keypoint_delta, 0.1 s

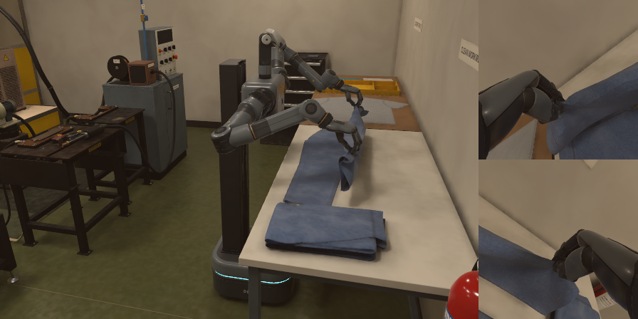R 411 549 1441, 30 95 -8, 91 -31 -26, 0, tips 17 46 121, 24 58 125, 6 57 124, -13 52 121. L 643 589 2232, 30 95 -8, -92 31 25, 0, tips 17 -43 121, 24 -57 124, 6 -54 124, -13 -51 121. Base. Camera 1590, -1 37 93, 100 2 0

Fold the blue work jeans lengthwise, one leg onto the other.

R499500500500500501500500501t504525486i498481492m500492496r500500500 L499500502496502501504499499t504474487i498520491m500508496r500500500 B500500500
